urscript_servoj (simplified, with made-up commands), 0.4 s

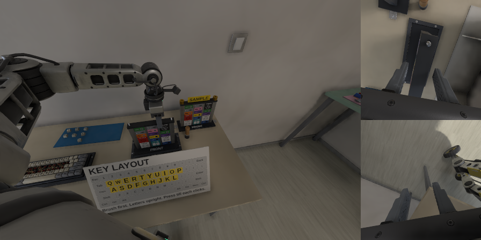R joints 109 94 -101 127 -86 97 -36, 300 -379 260, 0 0 -100, -94 35 0, 44. L joints 88 53 -96 105 -93 83 -9, 437 234 179, 0 0 -100, -87 -49 0, 47. Torso joints 480. Base. Head 19 45. Camera 117 27 555, 67 23 -71, 33 -94 0
right: servoj([1.9075, 1.6382, -1.7593, 2.2179, -1.4998, 1.7013, -0.6290])
right: rq_move(153)
left: servoj([1.5350, 0.9239, -1.6747, 1.8261, -1.6228, 1.4441, -0.1486])
left: rq_move(146)
set_torso([0.480])
set_base([0.000, 0.000, 0.0000])
set_head([0.3333, 0.7857])

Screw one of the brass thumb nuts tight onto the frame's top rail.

left: servoj([1.5731, 0.9294, -1.6496, 1.8354, -1.5877, 1.4925, -0.1482])
set_base([0.000, 0.000, 0.0002])
